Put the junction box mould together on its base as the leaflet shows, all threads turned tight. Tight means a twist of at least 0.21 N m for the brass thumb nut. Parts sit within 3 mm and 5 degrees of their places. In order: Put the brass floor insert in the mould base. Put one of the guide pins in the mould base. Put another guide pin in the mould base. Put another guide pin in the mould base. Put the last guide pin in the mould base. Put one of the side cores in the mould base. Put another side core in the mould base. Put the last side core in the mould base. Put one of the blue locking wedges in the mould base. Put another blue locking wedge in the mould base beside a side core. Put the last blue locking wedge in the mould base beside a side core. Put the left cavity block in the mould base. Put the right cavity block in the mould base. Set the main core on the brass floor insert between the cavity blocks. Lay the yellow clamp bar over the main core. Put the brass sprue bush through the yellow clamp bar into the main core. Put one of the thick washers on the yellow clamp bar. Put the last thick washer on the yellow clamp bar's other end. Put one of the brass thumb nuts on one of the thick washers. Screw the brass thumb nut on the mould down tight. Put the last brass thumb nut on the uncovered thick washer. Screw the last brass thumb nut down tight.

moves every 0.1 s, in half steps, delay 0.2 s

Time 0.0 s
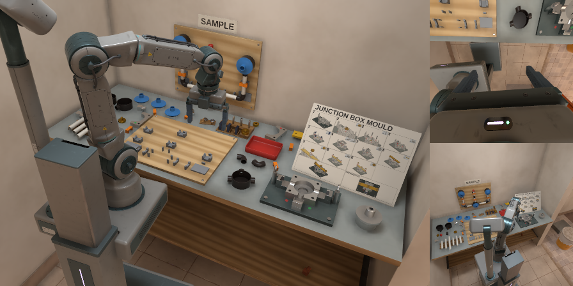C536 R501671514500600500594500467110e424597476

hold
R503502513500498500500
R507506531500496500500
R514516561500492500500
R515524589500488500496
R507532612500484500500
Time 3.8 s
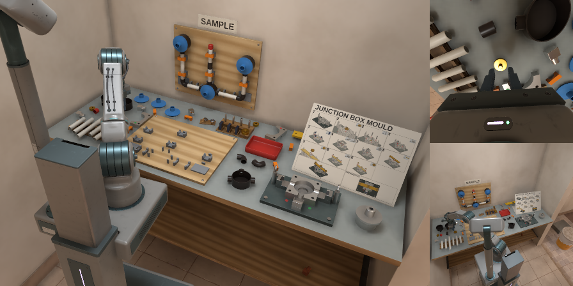C536 R395740647500600500565500576029e413642571

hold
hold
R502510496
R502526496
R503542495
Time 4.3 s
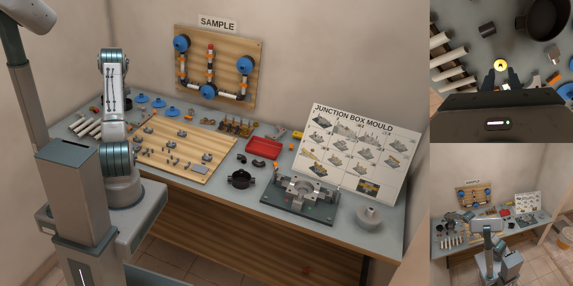C536 R395740647500600500565500576029e413643571

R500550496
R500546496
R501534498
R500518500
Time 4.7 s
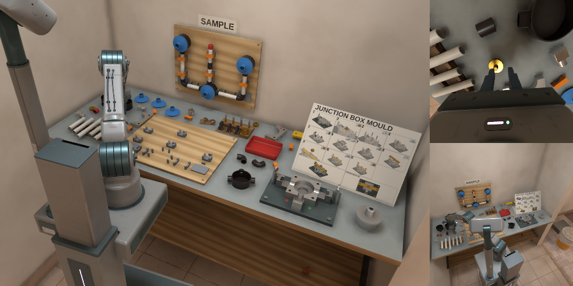C536 R395748646500600500566500576029e413646573

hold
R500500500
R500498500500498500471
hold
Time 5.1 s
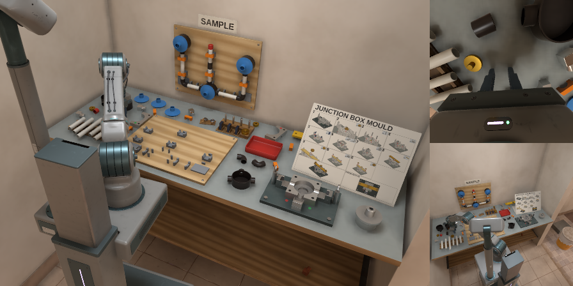C536 R395752646500600500566500576029e413648574

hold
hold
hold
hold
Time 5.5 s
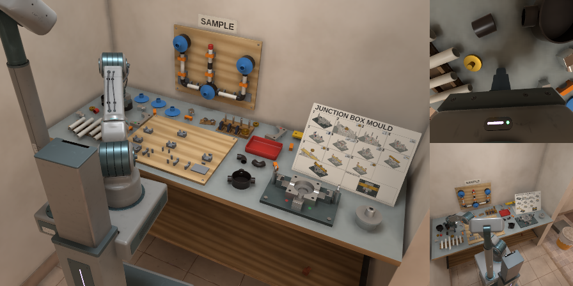C536 R395752646500600500565500576000e413648574

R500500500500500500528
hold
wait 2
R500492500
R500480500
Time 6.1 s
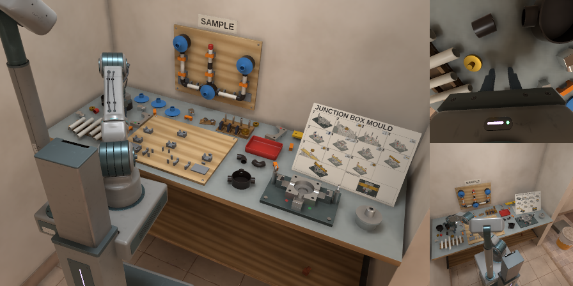C536 R395752647500600500565500576028e413648574

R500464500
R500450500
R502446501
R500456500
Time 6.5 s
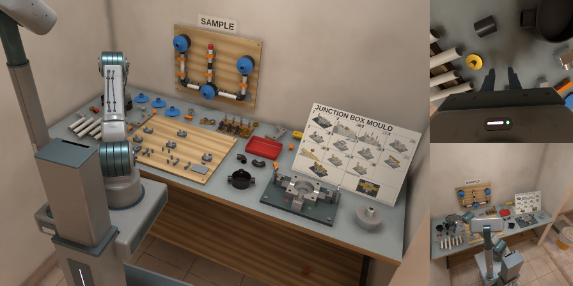C536 R395747647500600500565500576028e413644572

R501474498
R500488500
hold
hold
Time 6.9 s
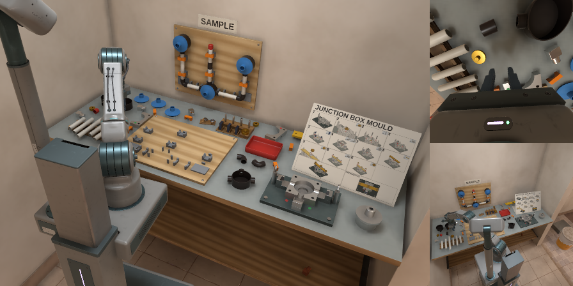C536 R395739646500600500565500576028e414641571

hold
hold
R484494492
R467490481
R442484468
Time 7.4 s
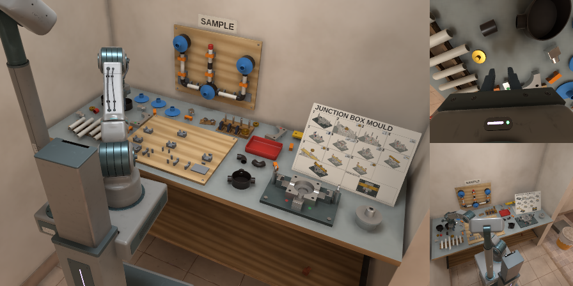C536 R394739646500600500565500576028e413641570

R432486465
R441500470
R464514482
R487516491
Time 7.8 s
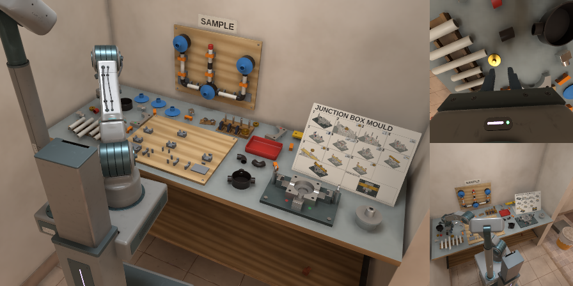C536 R382737640500600500565500576028e408638567

hold
R498500499
hold
hold
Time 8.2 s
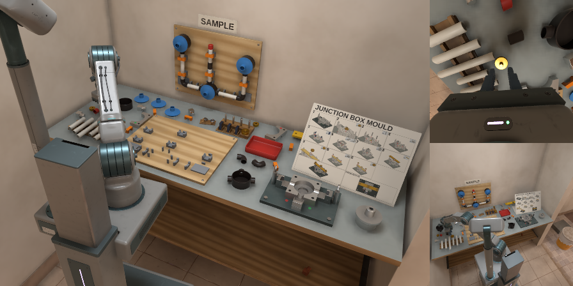C536 R380739639500600500565500576028e406638567

hold
R500512500
R500528500
R500546500
R500552500
R501546498
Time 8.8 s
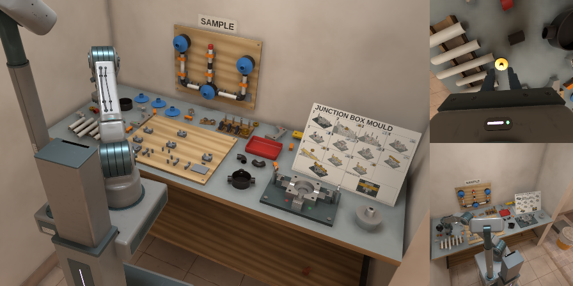C536 R380742639500600500565500576028e406641568

R501536498
R500518500
hold
R500500500
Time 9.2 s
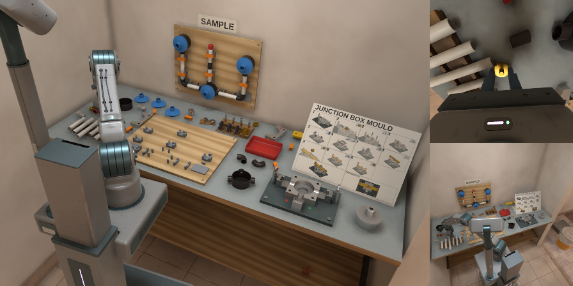C536 R380751639500600500565500576028e405645571

R501500498500500500472
hold
hold
hold
